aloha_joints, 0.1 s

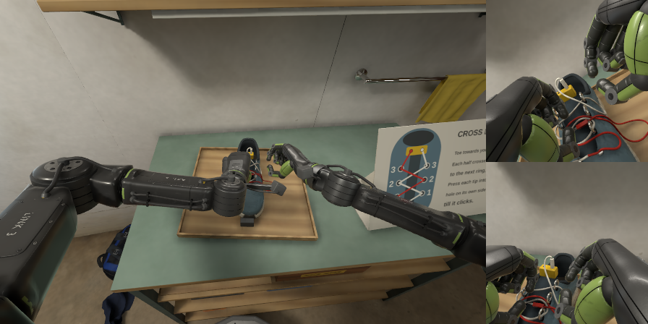R joints 52 50 -72 113 8 -28 102, 530 -63 139, 29 70 -66, 92 0 40, 3, tips 17 34 106, 18 60 108, 6 43 74, -10 40 66, -21 39 59. L joints 75 23 -98 112 8 -83 102, 521 -1 108, 43 -12 -89, -90 -3 -43, 4, tips 17 -33 106, 19 -61 108, 6 -43 75, -10 -40 66, -22 -39 59. Torso joints 383. Base. Camera 104 0 575, 71 1 -71, 2 -100 0
[1.305, 0.400, -1.709, 1.955, 0.140, -1.454, 1.788, 0.04, 0.017, -0.033, 0.106, 0.019, -0.061, 0.108, 0.006, -0.043, 0.075, -0.010, -0.040, 0.066, -0.022, -0.039, 0.059, 0.916, 0.876, -1.250, 1.976, 0.144, -0.490, 1.773, 0.03, 0.017, 0.034, 0.106, 0.018, 0.060, 0.108, 0.006, 0.043, 0.074, -0.010, 0.040, 0.066, -0.021, 0.039, 0.059, 0.383, 0.000, 0.000, 0.000]

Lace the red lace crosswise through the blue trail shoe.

[1.308, 0.386, -1.726, 1.932, 0.137, -1.442, 1.803, 0.03, 0.017, -0.034, 0.106, 0.018, -0.060, 0.108, 0.007, -0.044, 0.074, -0.010, -0.040, 0.066, -0.021, -0.039, 0.059, 0.917, 0.876, -1.251, 1.976, 0.145, -0.491, 1.772, 0.03, 0.017, 0.033, 0.107, 0.018, 0.060, 0.108, 0.006, 0.044, 0.074, -0.010, 0.040, 0.065, -0.021, 0.039, 0.059, 0.383, 0.000, 0.000, 0.000]
